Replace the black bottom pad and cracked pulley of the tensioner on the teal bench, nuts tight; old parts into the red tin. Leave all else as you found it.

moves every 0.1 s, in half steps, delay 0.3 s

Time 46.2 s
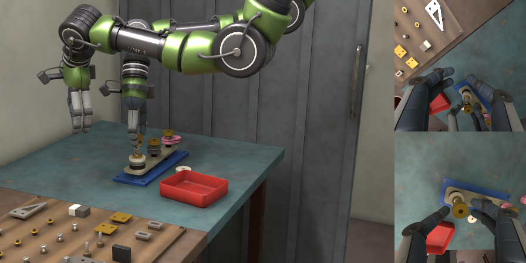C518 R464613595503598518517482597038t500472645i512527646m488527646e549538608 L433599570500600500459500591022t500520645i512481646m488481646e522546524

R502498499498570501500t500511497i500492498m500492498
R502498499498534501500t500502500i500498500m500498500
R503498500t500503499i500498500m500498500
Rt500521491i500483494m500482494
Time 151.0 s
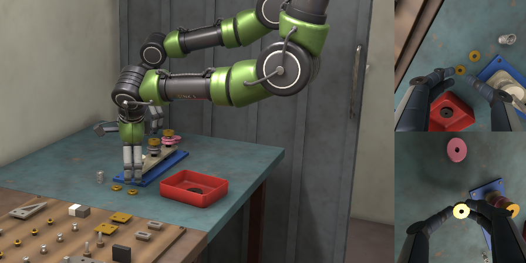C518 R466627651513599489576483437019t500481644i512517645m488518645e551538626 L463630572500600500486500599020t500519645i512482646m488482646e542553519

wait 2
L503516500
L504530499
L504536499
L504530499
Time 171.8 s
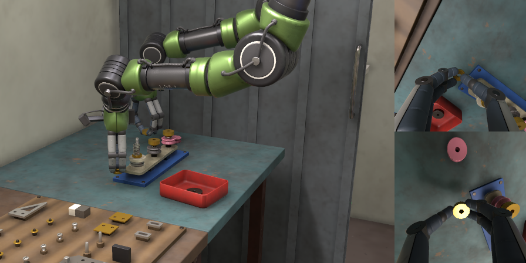C518 R466627651513599489576483437019t500481644i512517645m488518645e551538625 L454623579500600500486500599004t500509645i512488647m488487647e533550524

L538468562
L528500545
L518514524
hold
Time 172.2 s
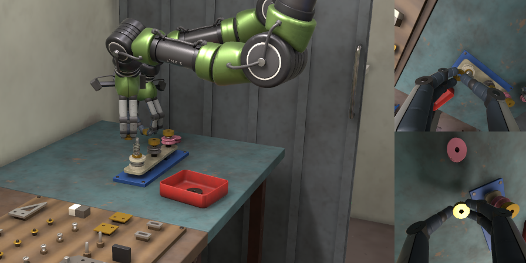C518 R466627651513599489576483437019t500481644i512517645m488518645e551538626 L460606590500600500486500599004t500509645i512488647m488487647e536551526

hold
hold
L502500499
hold
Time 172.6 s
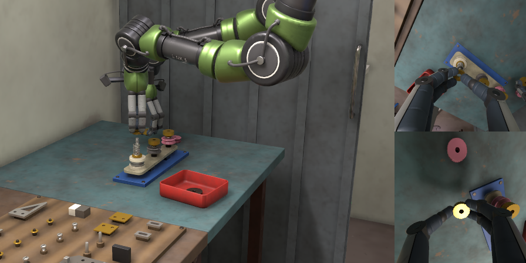C518 R466627651513599489576483437019t500481644i512517645m488518645e551538626 L464607596500600500486500599004t500509645i512488647m488487647e537551527

L500502500
L500506500
L500510500
L500512500
L500512500
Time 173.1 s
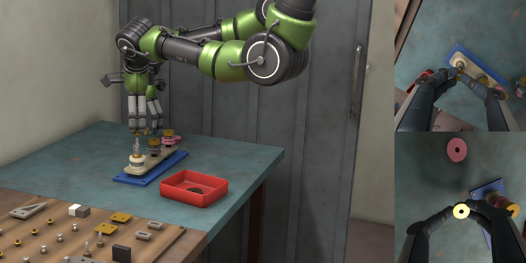C518 R466627651513599489576483437019t500481644i512517645m488518645e551538626 L464607596500600500486500599004t500509645i512488647m488487647e537551527

L502514499
L502512499
hold
hold
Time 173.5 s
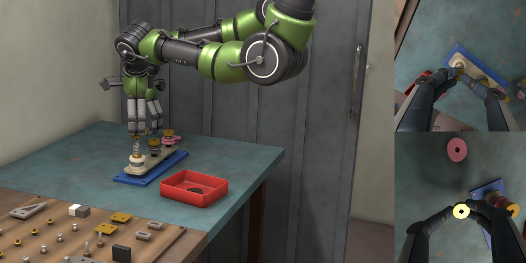C518 R466627651513599489576483437019t500481644i512517645m488518645e551538626 L463609596500600500486500599004t500509645i512488647m488487647e536551528

hold
L503500497
L503494497
L505494496
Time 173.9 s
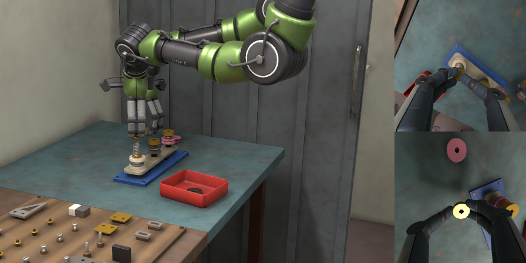C518 R466627651513599489576483437019t500481644i512517645m488518645e551537626 L463610596500600500486500599004t500508644i512487648m488486647e536550528

hold
L506502498
L504508499
L504508499
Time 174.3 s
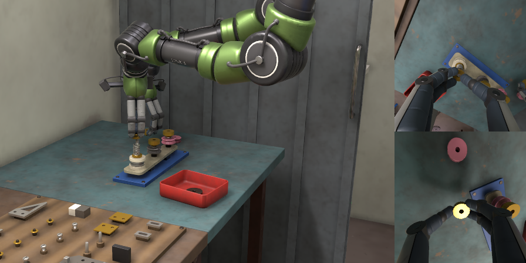C518 R466627651513599489576483437019t500481644i512517645m488518645e551538626 L463610596500600500486500599004t500508644i512487648m488486647e536551528

hold
hold
L502500499
L502496499
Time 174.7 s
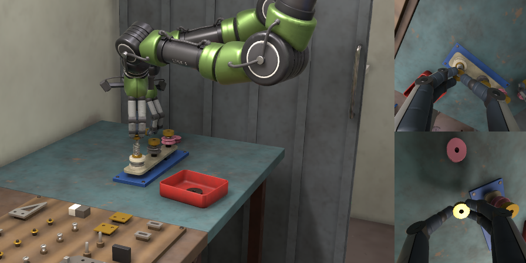C518 R466627651513599489576483437019t500481644i512517645m488518645e551538626 L464610596500600500486500599004t500508644i512487648m488486647e536551527

L500494500
L498496501
L498500501
L501508502
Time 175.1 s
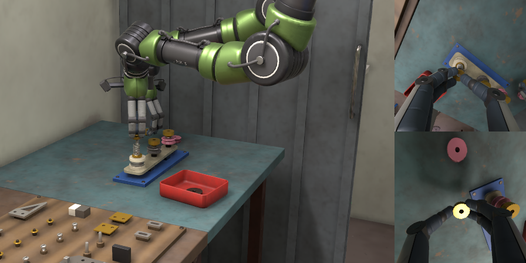C518 R466627651513599489576483437019t500481644i512517645m488518645e551537626 L464610596500600500486500599004t500508644i512487648m488486647e536551527

L503508500
hold
hold
hold
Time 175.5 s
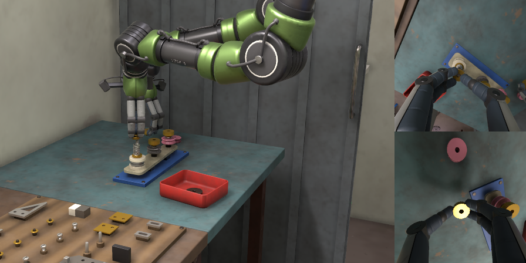C518 R466627651513599489576483437019t500481644i512517645m488518645e551538625 L463610596500600500486500599004t500508644i512487648m488486647e536551528

L502500499
L502494499
L503494497
L502494496
L503502495
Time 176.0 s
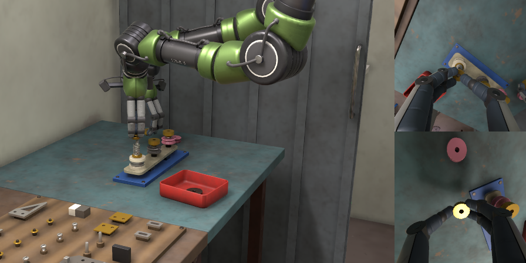C518 R466627651513599489576483437019t500481644i512517645m488518645e550537626 L463610596500600500486500599004t500508644i512487648m488486647e536550528

L502508496
L503510497
hold
hold
